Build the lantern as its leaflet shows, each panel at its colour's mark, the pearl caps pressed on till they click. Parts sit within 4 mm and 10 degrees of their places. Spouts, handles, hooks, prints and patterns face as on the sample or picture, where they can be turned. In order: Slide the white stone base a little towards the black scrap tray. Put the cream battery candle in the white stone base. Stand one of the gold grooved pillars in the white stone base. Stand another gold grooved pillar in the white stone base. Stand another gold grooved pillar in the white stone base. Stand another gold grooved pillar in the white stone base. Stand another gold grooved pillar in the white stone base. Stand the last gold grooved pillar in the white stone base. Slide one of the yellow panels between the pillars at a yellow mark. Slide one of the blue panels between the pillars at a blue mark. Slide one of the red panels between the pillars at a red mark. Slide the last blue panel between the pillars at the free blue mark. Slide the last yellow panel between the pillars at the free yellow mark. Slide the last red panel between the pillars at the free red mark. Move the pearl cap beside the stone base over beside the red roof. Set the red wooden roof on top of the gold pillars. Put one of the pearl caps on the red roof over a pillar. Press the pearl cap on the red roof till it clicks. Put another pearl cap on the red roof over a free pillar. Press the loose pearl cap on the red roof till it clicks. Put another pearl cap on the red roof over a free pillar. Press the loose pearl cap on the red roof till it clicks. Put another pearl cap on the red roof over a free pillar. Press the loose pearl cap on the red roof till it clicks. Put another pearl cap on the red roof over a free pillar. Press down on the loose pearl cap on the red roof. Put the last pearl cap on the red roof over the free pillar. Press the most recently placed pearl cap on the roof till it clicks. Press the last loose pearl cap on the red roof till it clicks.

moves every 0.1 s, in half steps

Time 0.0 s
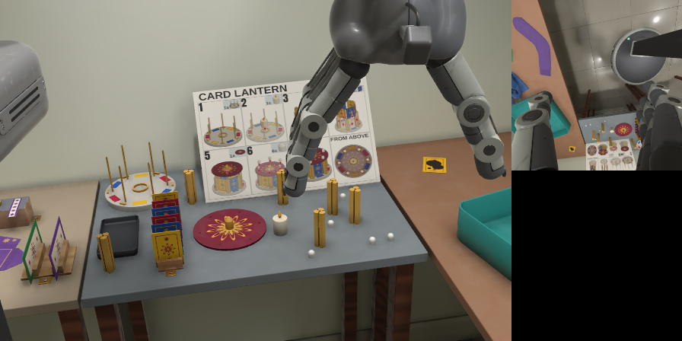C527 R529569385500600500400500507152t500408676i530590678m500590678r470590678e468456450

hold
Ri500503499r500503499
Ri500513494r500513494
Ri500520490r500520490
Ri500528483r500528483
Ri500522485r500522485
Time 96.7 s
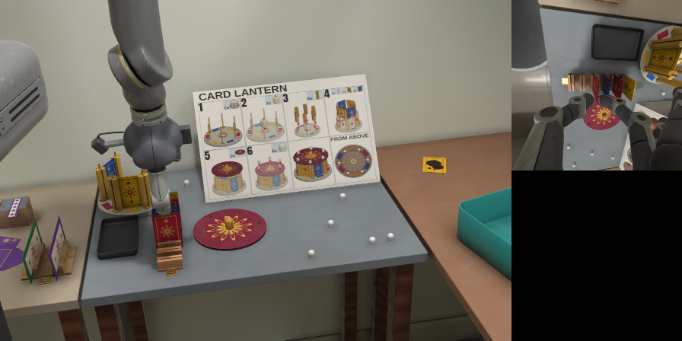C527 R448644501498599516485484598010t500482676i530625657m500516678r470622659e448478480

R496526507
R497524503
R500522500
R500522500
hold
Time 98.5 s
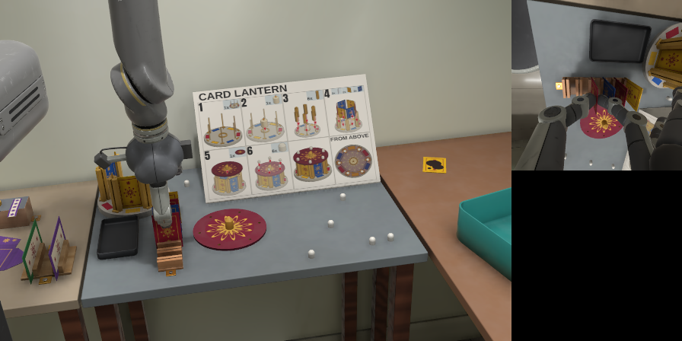C527 R447652503498599515485484598000t500487676i530625657m500509678r470621661e448485483

Rt500506497i500494505m500490495r500499501
R500498500497500500500t500508496i500493506m500487494r500495504
R500486503490500499500i500492506m500488495r500493506
R502470504484500497500t500508497i500492506r500492506
R499450504489498498500i500492506r500493505
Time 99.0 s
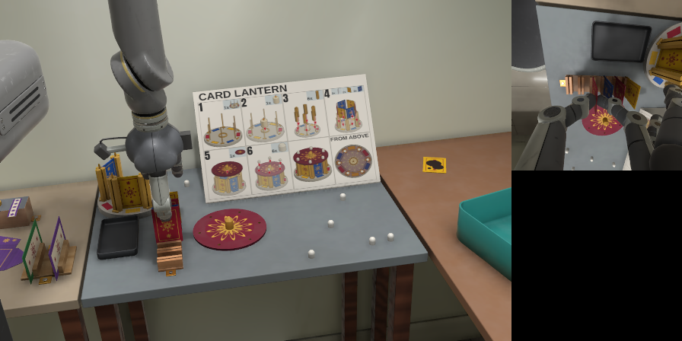C527 R447647503499600508484492598000t500488675i530614665m500508677r470611668e446482483

R498434506494494500500i500492505
R495418514499474502500i500492505r500499501
R492410530500452500500i500492505
R486426549500430500500i500492505
R482448564500414500500i500492504
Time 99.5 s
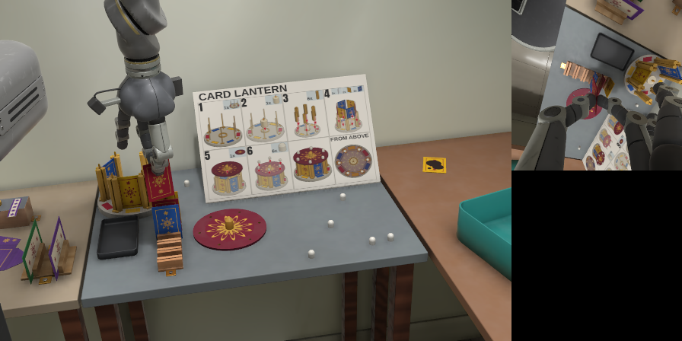C527 R444626511496600506444493583000t500488675i530602673m500508677r470608670e449466472

R480468578499408502500i500492504
R476482588499408502500
R473490598500410500500
R470494604500412500500
R470498601500416500500
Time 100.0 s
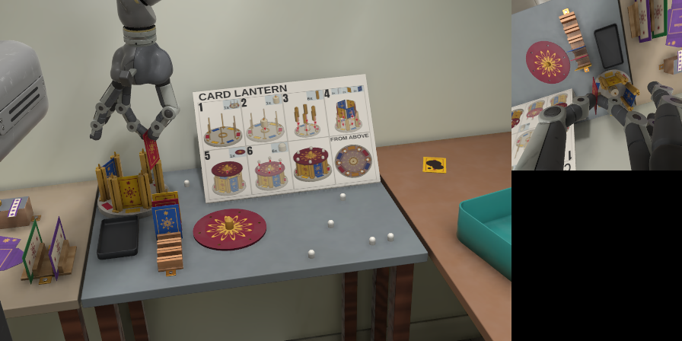C527 R437622537493600500401493512000t500488675i530596676m500508677r470608670e458476474

R472502595503418500500e501572535
R476504588503418500500
R479506582502418501500
R480512565502432501500
R486516543503452500500
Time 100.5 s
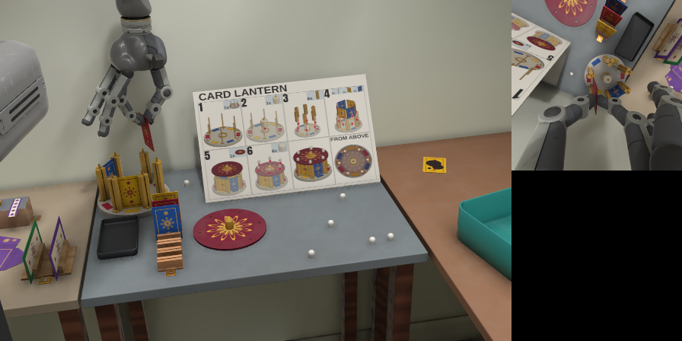C527 R431624558494600495417492444000t500488675i530596676m500508677r470608670e455495483

R493512523503472500500
R499504507501490498500
hold
hold
R503504497500500503500
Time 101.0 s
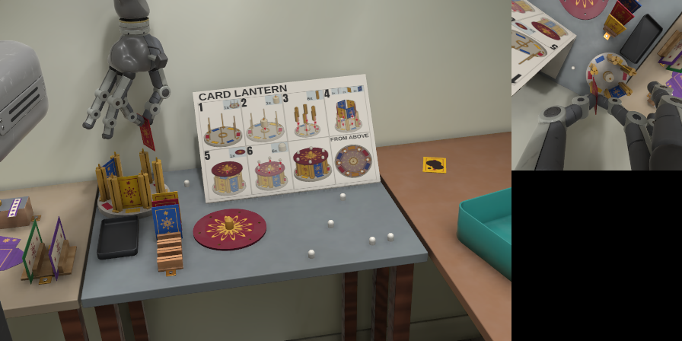C527 R431625560494600495422493438000t500488675i530596676m500508677r470608670e453498485

R505508497498498506500
R505512497495498509500
R503514497495500506500
R501516498497500503500
R500514500
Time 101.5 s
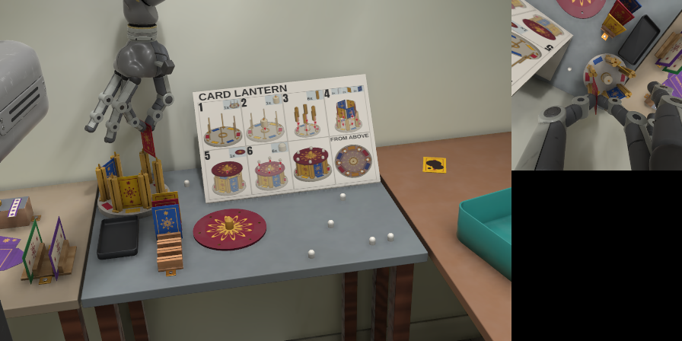C527 R431629559490599492423487437000t500488675i530596676m500508677r470608670e455503485

R500516500
R500514500
hold
hold
hold
R501524498
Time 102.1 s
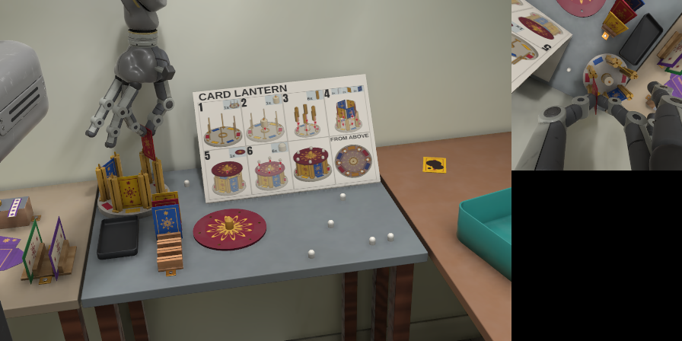C527 R431631559490599492423487437000t500488675i530596676m500508677r470608670e455505486

R502546501497500503500
R502552501489500512500
R505546504483500520500
R503544503483500522500
R502538501487500518500
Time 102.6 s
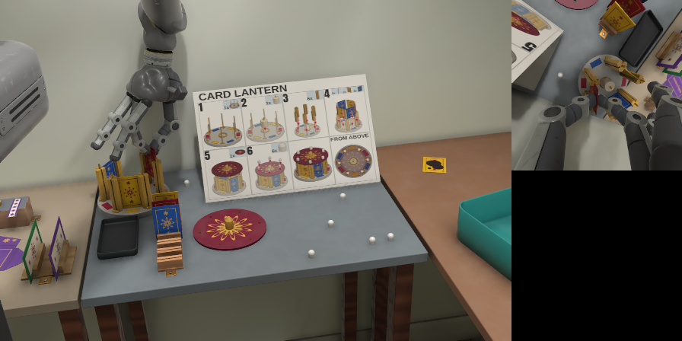C527 R432644560477596482426471439000t500488675i530596676m500508677r470608670e451525488

R500532500491500511500
R500526500496500505500
R500520500
hold
hold
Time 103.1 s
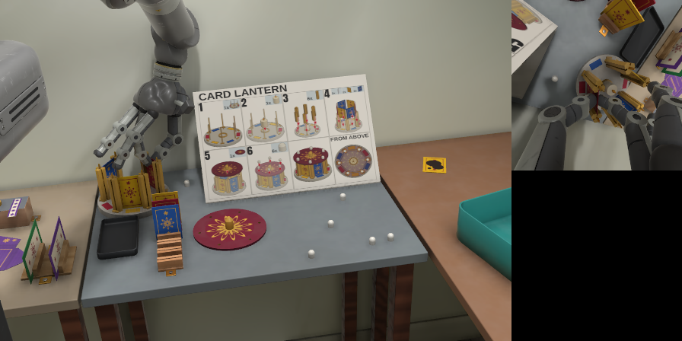C527 R432650560472594478428465441000t500488675i530596676m500508677r470608670e446537489

Rt500506497i500499500m500489495
Rt500503499m500495498
Rt500499500i500501500m500501500
R500496500t500498500i500501500m500502500
R498474499500502500500t500497500m500503500
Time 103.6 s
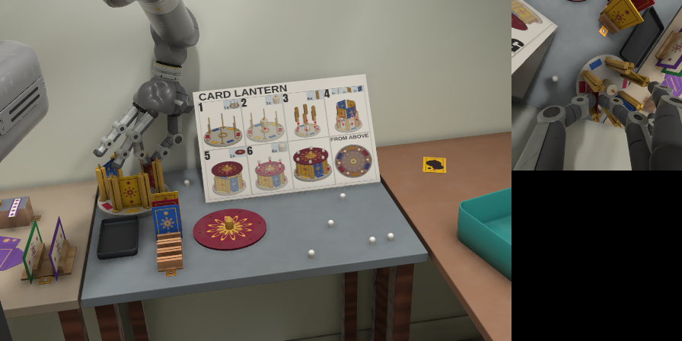C527 R432649559473594478428465441001t500486675i530596676m500511678r470608670e446536489

R501452496500506500500t500496500m500503500
R506450487501522498500
R510462474503536497500i500512494m500503500r500507495
R512468465503546497500i500517490m500503500r500509494
R513472458501556496500t500499500i500522486
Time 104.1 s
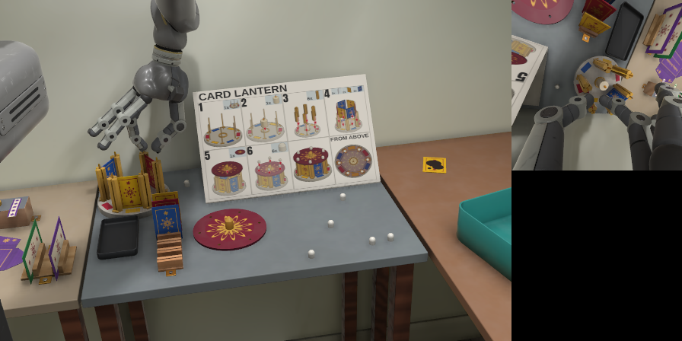C527 R434638554470595489412468465008t500483675i530608669m500515678r470615666e461516483

R514478448501564496500r500506495e554410457
R514486438500572494500i500512491r500505496e523398467
R519492426498580493500r500505496e494388476
R523498416498586493500i500504496r500505496e480394480
R525504408498588493500i500502498r500505495e475412483
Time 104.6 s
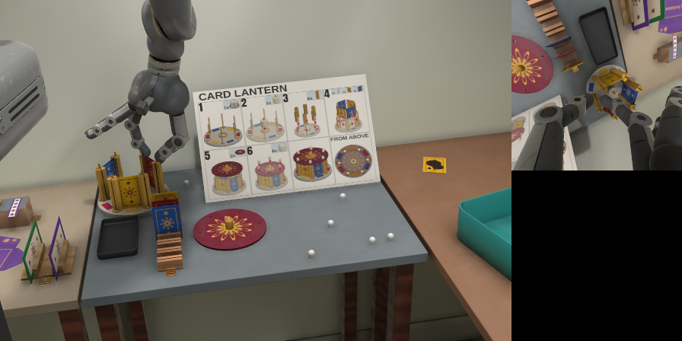C527 R439635535476597509410474535010t500483675i530622659m500516678r470620661e465488475

R525510405495588493500i500502498r500505496
R521514412492588493500i500505496r500505496
R516518421492586493500
R515520431492584493500i500502498r500503497
R515522444493574496500
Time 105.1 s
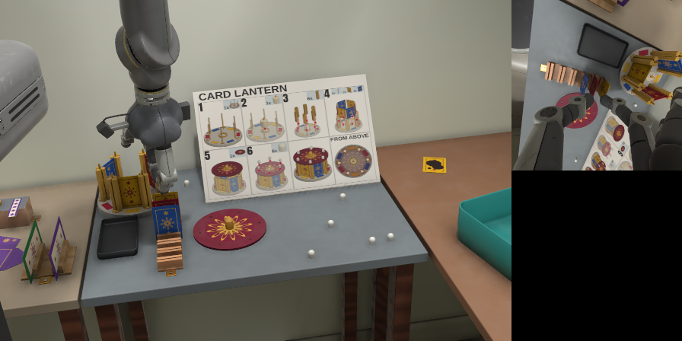C527 R446640513493598517464482592010t500482675i530625657m500516678r470624657e454476476

R510524458494556498500
R505520473496534499500
R501510490
R500502497498502499500
hold
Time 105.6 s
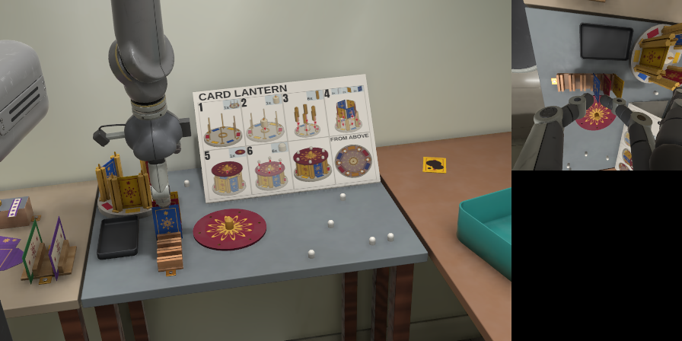C527 R447643508498599515486485598010t500482675i530625657m500516678r470625657e451478479

hold
hold
R498512506
R496524510
R496528507
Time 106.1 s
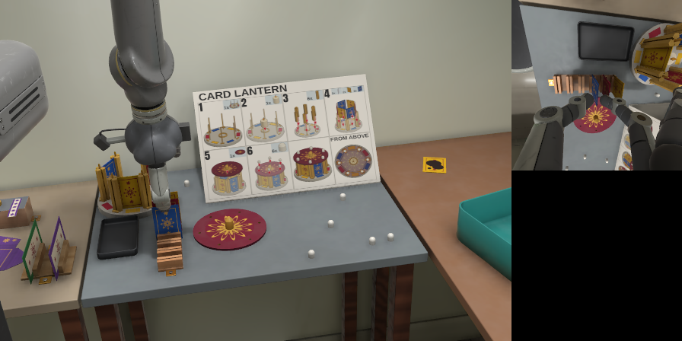C527 R446647509498599515485485598010t500482675i530625657m500516678r470625657e450480480

R497524503
R499522502
R500522500
R500514500
Rt500499501m500501501
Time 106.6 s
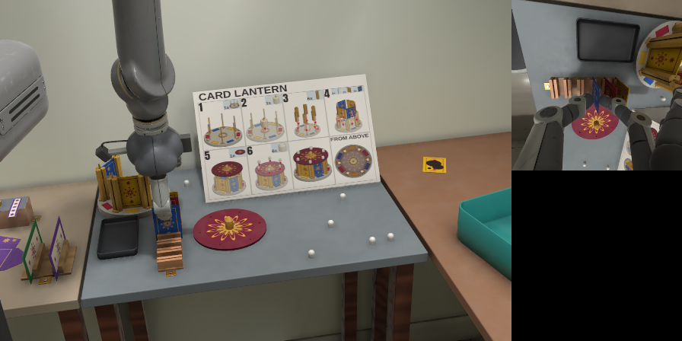C527 R446651509498599515485485598008t500482675i530625657m500514677r470625657e451486482

hold
Rm500503501
Rt500504500m500498501
R499500504t500506500m500497501
R499502507m500497501
Rt500506500m500496500
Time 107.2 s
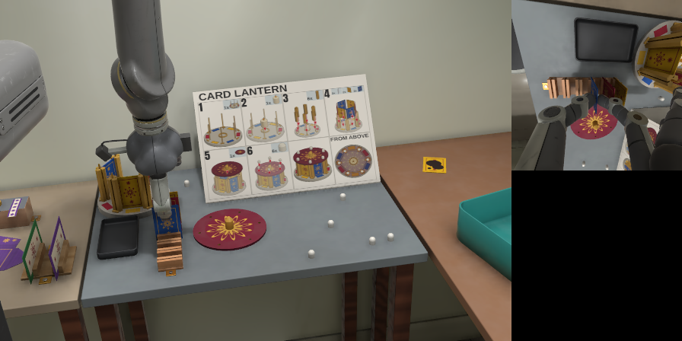C527 R446651510498599515485485598000t500486676i530625657m500509678r470625657e450486483

Rt500501499m500501500
Rt500504498i500498502m500496498r500498502
Rt500507496i500493506m500490495r500493506
Rt500509496i500493506m500487494r500493506
R500498500i500493506r500492506
R502486501490498499500i500492506r500492506
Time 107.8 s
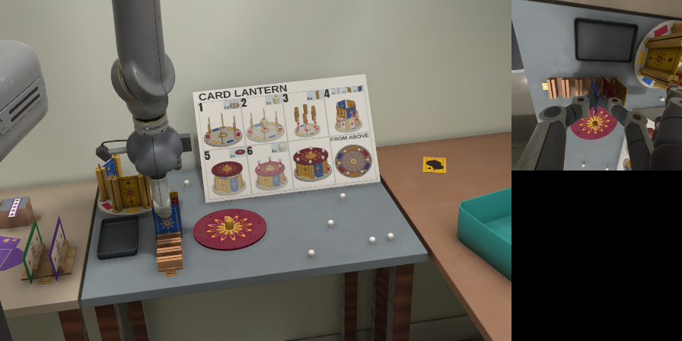C527 R446651510498599515485485598000t500488675i530618662m500508677r470618663e450486483

R500472503483498498500i500492506r500492506
R499456504489500498500i500492506r500492505
R499440504496498499500i500492505r500492505
R496424510498486499500i500494504r500492505
R493416523498470499500i500498501r500492505
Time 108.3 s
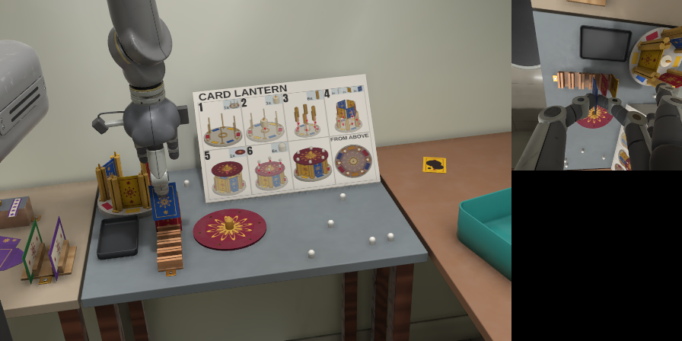C527 R446638512498600508480492598000t500488675i530606671m500508677r470605671e440473481

R486428543498452499500i500497502r500492504
R479448564499438502500
R472466590499430502500e492504506
R467478607500426500500r500496501
R464488604500428500500i500501499
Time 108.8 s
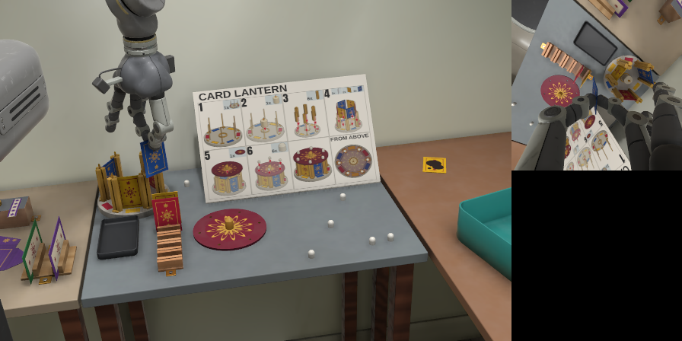C527 R439624532495600505429493570000t500488675i530603673m500508677r470597675e437469480

R472496590500436500500
R480506565500452500500
R486512541502468501500i500498501
R491510519502484501500
Ri500496502
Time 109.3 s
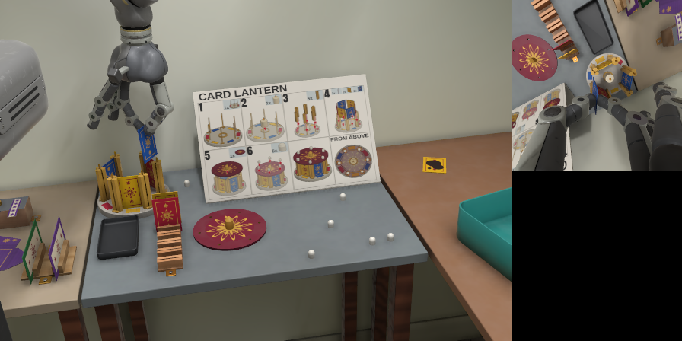C527 R434625547493600502407493536000t500488675i530603673m500508677r470594676e438479484

hold
hold
R498504499503500503500i500497501
R498510496505500507500
R500514494505500507500
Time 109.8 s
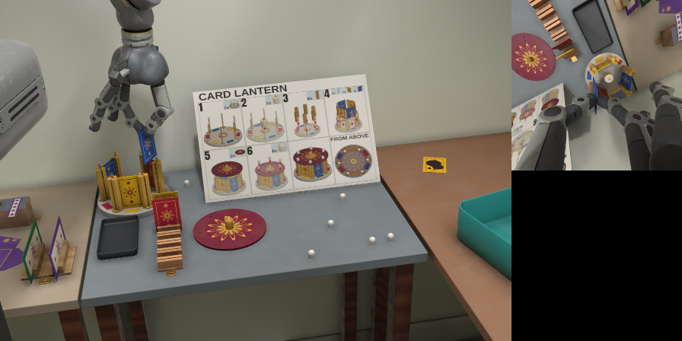C527 R433626547491600504407490536000t500488675i530598675m500508677r470594676e440479484

R500516497503500505500i500497501
R498516499
R498514499
R500514500
R500512500
